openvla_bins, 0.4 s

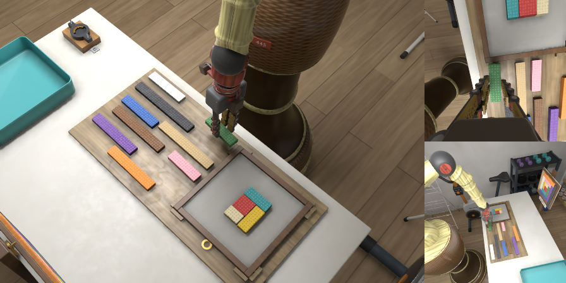R 27 -39 1204, -4 52 85, -75 55 -37, 28. Base. Camera 1093, 3 -51 -86

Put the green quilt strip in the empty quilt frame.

132 147 108 126 158 176 40 128 128 128
